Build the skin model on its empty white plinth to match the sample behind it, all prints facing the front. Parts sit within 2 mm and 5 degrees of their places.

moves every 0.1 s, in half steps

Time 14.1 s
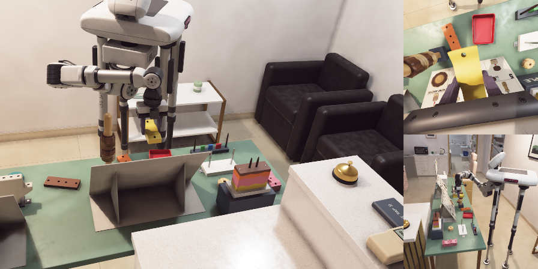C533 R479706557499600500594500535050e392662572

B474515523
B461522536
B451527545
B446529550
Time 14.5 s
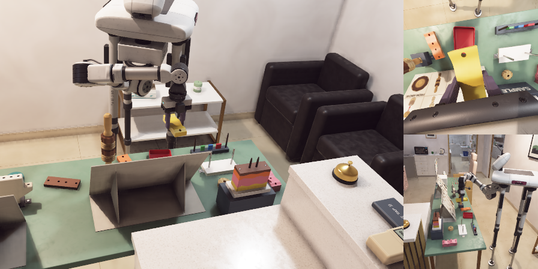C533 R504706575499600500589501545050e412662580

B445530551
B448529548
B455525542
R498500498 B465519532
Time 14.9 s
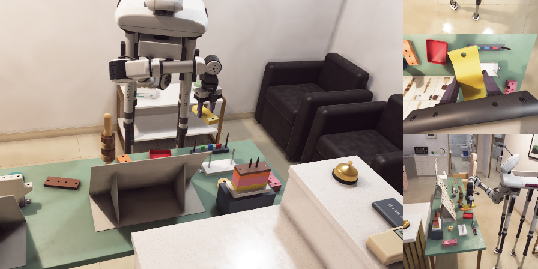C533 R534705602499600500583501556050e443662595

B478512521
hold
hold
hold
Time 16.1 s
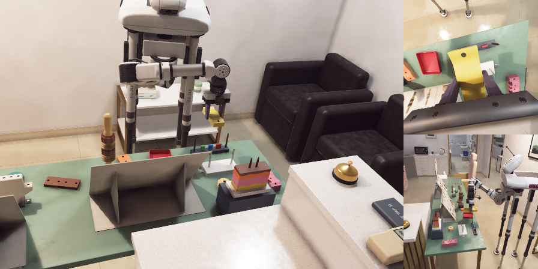C533 R541711603499600500596501529050e453664598

R527538469500582498500e522518485
R527536469500582498500e522516485
R527536469500582498500e524514487
R527534469498582500500e526520485
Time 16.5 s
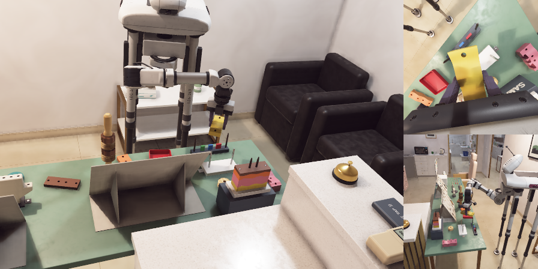C533 R547719597499600501596501472050e457666596

R527534469498582500500e526518487
R527534469500582500500
R527536469500582498500
R527538471500580498500e524522487
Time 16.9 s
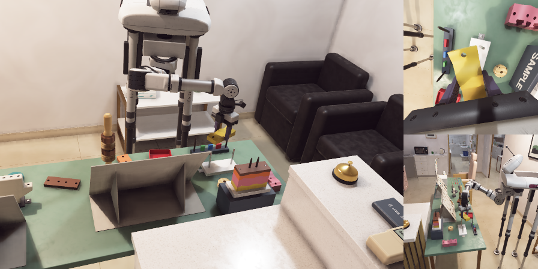C533 R552726591499600500566501425050e463668594

R525542473500572498500e524536483
R520546480500558500500e520532486
R512540488498536500500
R506530496498516500500
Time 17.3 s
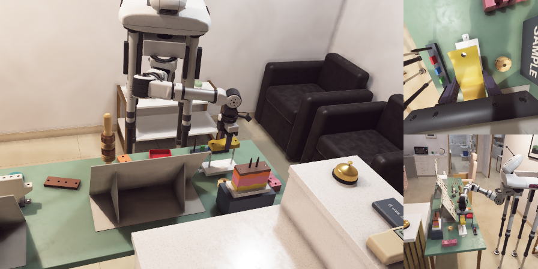C533 R556734587499600500536500407050e466674591

R502518500
R500508500
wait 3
R500500500
R498502500
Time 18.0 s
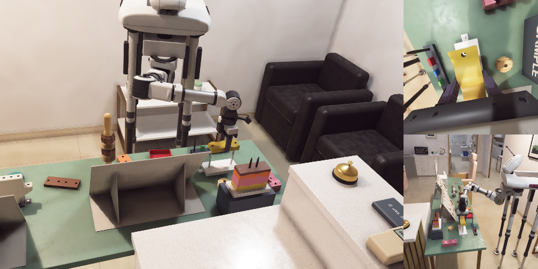C533 R556736587499600500535500406050e467675591

R498506500
R498508500
R500510500
R500512500
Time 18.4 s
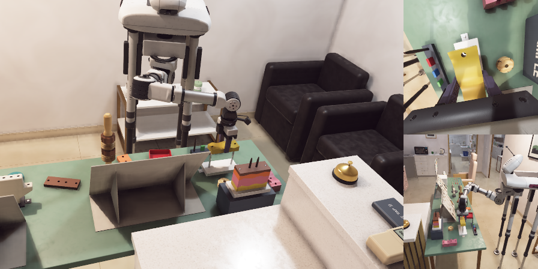C533 R556738587499600500535500406050e466676591

R500512500
R500508500
hold
hold
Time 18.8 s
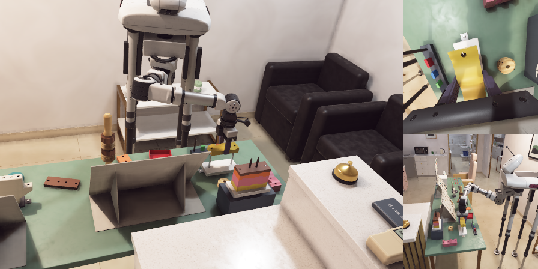C533 R556739587499600500535500406050e466676590

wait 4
R498498498
hold
hold
R500500500
hold
R500510500
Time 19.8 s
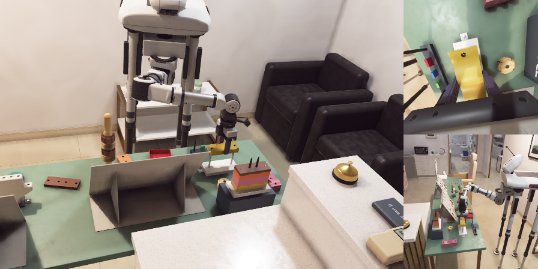C533 R556739587499600500535500406050e466677590

R500528500
R500550500
R500568500
R500572502
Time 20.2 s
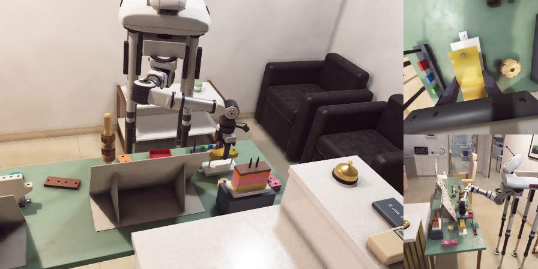C533 R556748587499600500535500406050e467681589

R500564502
R500548500
R500532500
R500518500
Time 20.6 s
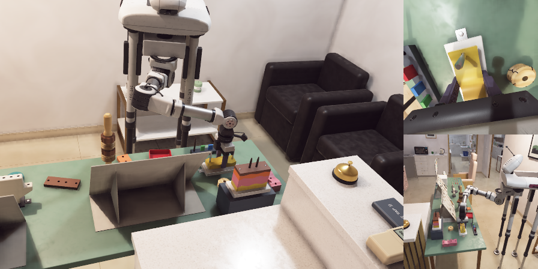C533 R556758587499600500535500406050e467686588

R500508500
R500502500500500500514
hold
hold
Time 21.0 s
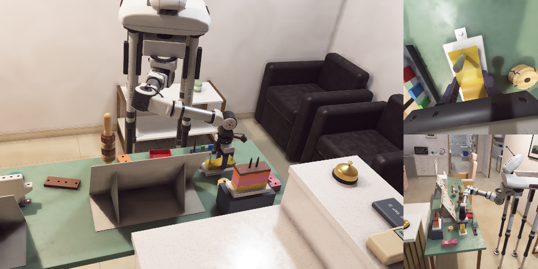C533 R556760587499600500535500406050e467686588

R500500500
hold
hold
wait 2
R500478500500500500504
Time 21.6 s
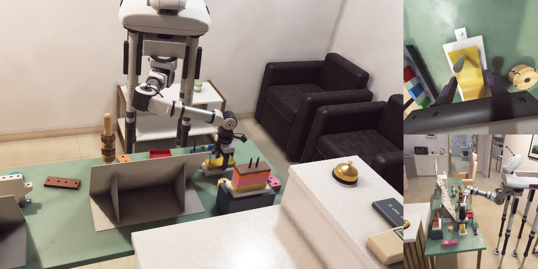C533 R556760587499600500535500406064e467686588

R500456498500498500500
R508452490500490500500
R519464478500480500500
R543474461500458500500
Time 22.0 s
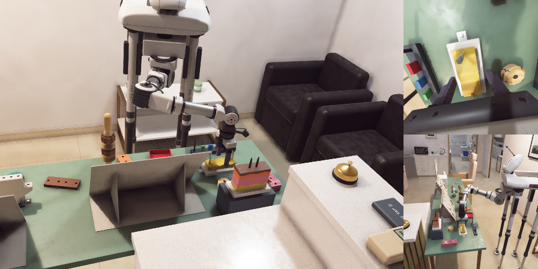C533 R557752585500600500541500409068e468683589

R561478449500440500500
R577480444500426500500
R583482448498422502500
R589484456498420500500
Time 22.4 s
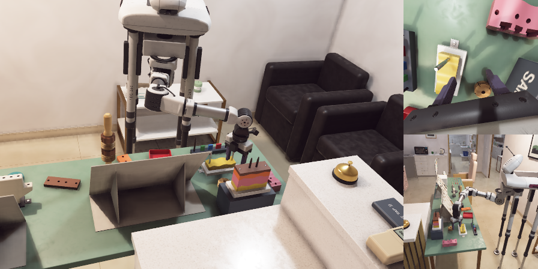C533 R571748575499600501578501438068e483685588

R593486464498420500500
R595486472500420500500
R598488480498418500500
R600492488498420500500
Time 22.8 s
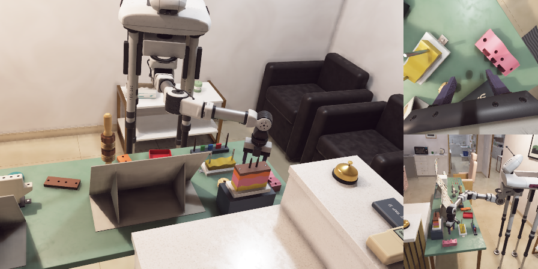C533 R590745569499600501599501489068e504687590

R596498496498424500500
R584508504500438500500
R566516508498452500500
R540522507498470498500
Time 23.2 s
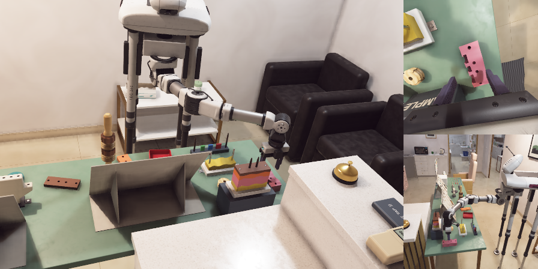C533 R607746569498600501595501533068e523690598

R518524504
R504518498
R502508500500500500500
R500502500
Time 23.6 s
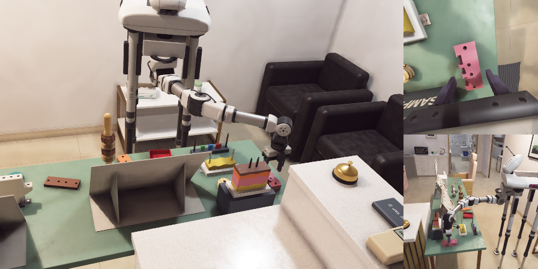C533 R609750569499600500592501538068e525692599

hold
hold
hold
R500522498
R500542496
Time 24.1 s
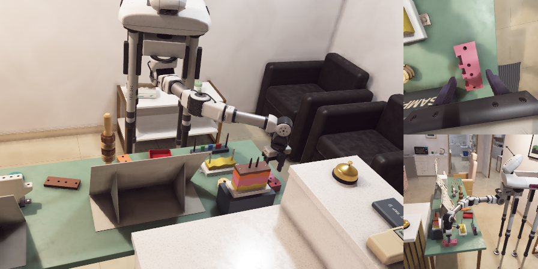C533 R609751569499600500592501538068e525692599

R500558496
R502554498
R500544502
R500528500
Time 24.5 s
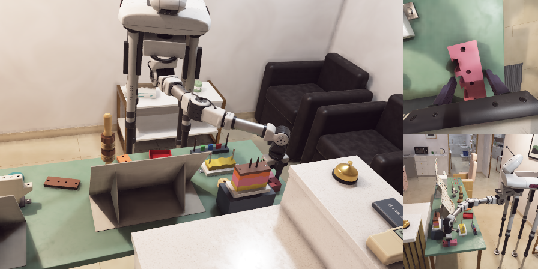C533 R609762569499600500592501538068e525698599

R500514500
R500506500500502500471
hold
R500500500500500500500
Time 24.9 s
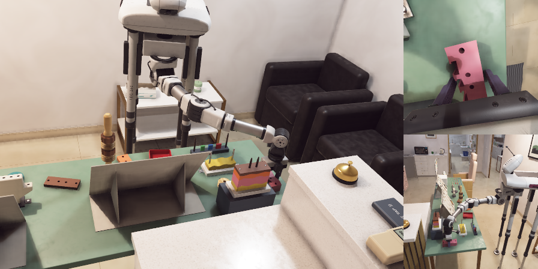C533 R609764569499600500593501537068e525699599

hold
hold
hold
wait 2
R494468502500504500500
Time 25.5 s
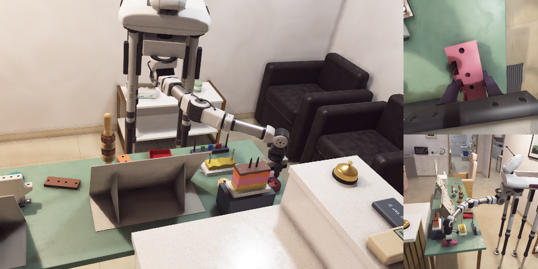C533 R609764569499600500593501538050e525699599

R484436504500514500500
R458410511500536500500
R430410522500558500500
R409420528500572500500
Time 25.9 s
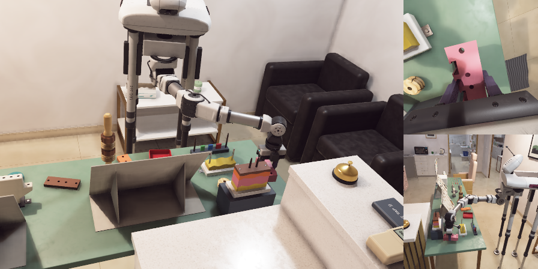C533 R602749571499600500599501516050e515690594

R401434530502580500500
R399448532502582500500
R401456532502584500500
R401462532502584500500
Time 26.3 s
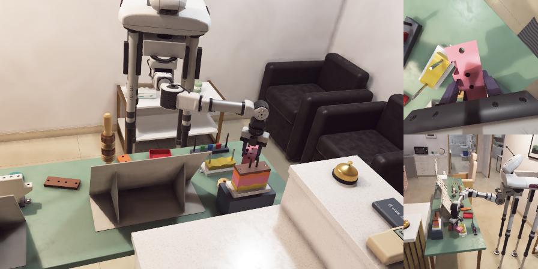C533 R582737577499600499592500461050e493681589

R401466532502582500500
R401472530502580502500
R407476530502578502500
R419488526502568500500
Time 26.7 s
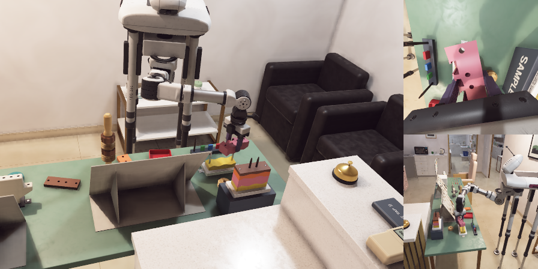C533 R562732583499600500558500418050e474674590

R436500522502552500500
R462514511502532500500
R484522504
R496518502500504500500
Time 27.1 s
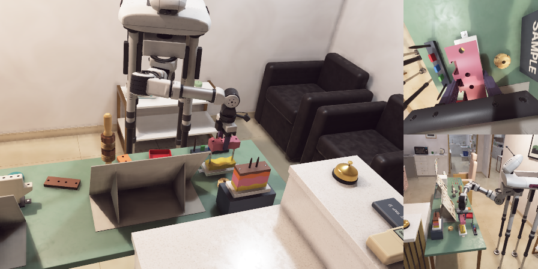C533 R554734586499600501535501406050e465672592

R500508500
hold
hold
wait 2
R500502500
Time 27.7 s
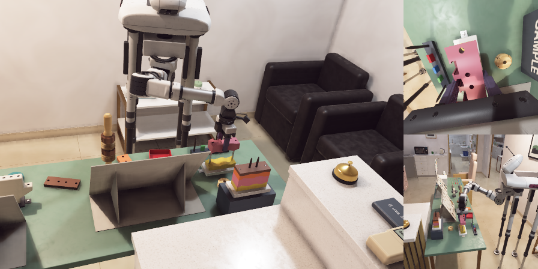C533 R554735586499600500535501406050e465673592

R502504500
R500508502
R500510502
R500512500
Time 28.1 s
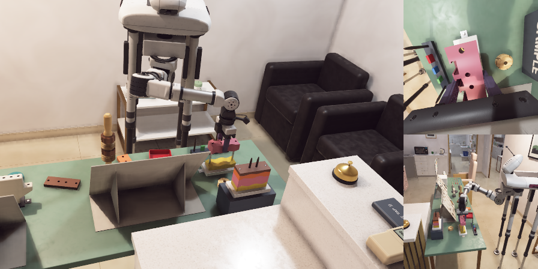C533 R554736586499600500535500406050e465673592

R500512500
R500512500
R500512500
hold
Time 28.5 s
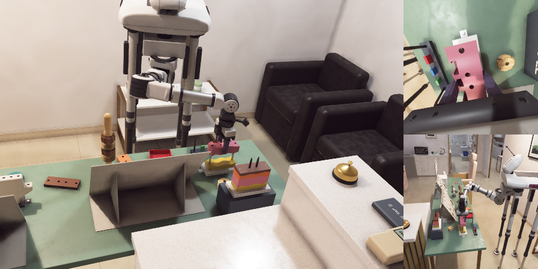C533 R554739586499600500535501406050e465675591

R500502500
hold
hold
R500524500
R500548500
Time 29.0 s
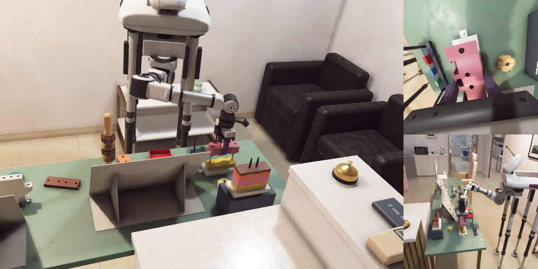C533 R554740586499600500535500406050e465675591

R500562500
R500556500
R500544500
R500528500
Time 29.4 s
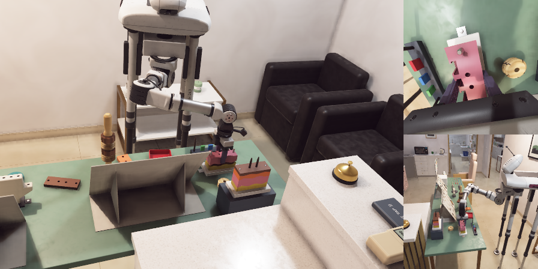C533 R554752586499600500535501406050e465681589

R500512500
R500506500500500500514
hold
hold
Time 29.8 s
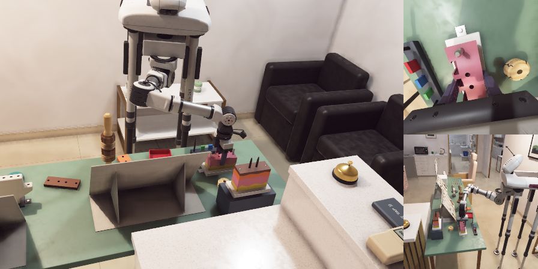C533 R554754586499600500535501406050e466682589

hold
hold
hold
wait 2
R500474500
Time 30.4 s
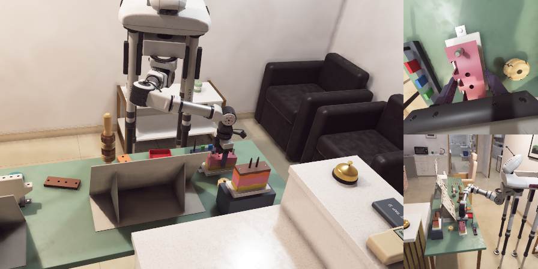C533 R554754586499600500535501406064e466682589

R500450500
R500436500
R500444504500500500460
R501460522500500500460
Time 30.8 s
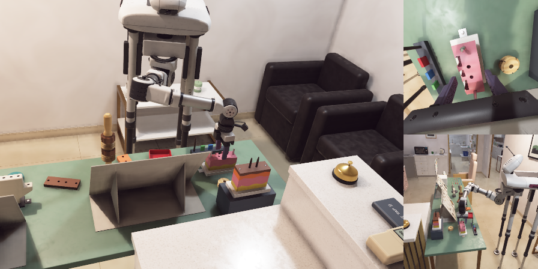C533 R554745586499600500535500406064e465676591

R501478546500500500460
R500494580
R502506602500500500472
R503518614
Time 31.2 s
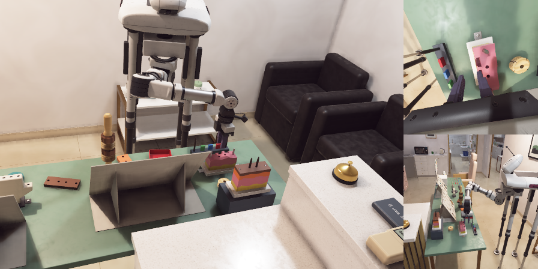C533 R554741600499600500535500406022e466673591

R503524608
R502534588502500500500
R501540562
R501536532
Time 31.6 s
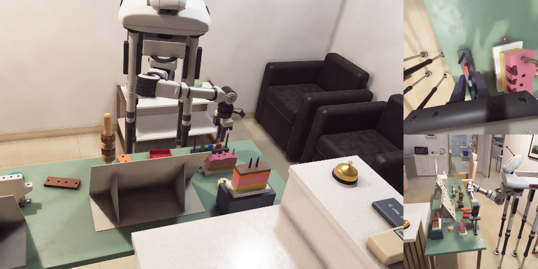C533 R555747618499600500535500406022e471673591

R500528512
R500514502
R500508500
hold
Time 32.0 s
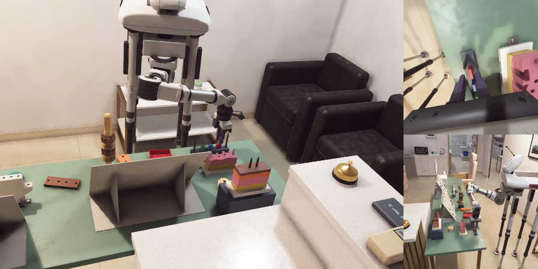C533 R555751620499600500535500406022e472675590

hold
hold
R500488500
R500482500
R500500500
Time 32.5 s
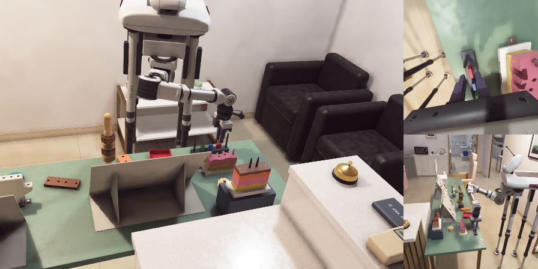C533 R555749620499600500535500406022e472674590

R500526500
R500538500
R500532500
R500518500
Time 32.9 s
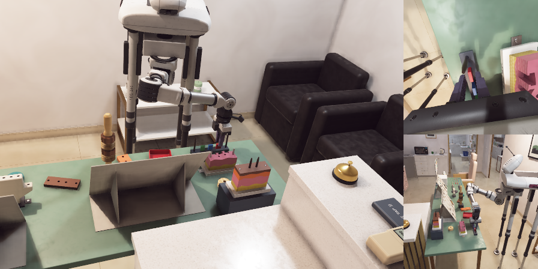C533 R555755620499600500535500406022e473677590

R500506500500500500478
hold
hold
hold
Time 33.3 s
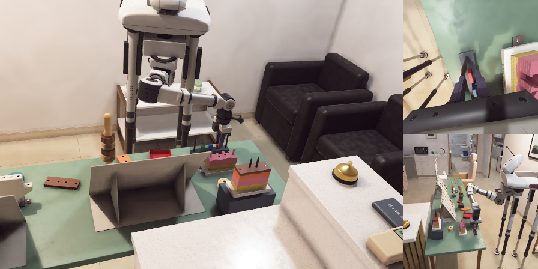C533 R555756620499600500535500406017e473677589

hold
hold
hold
hold
R500478500
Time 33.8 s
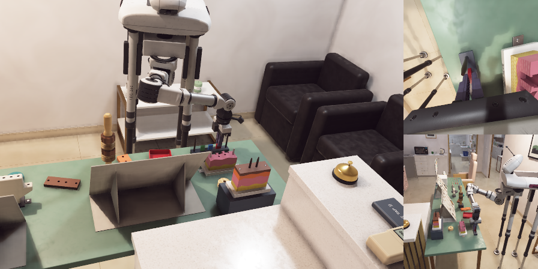C533 R555756620499600500535501406007e473677589

R500456498
R496442480
R489444458
R482442426
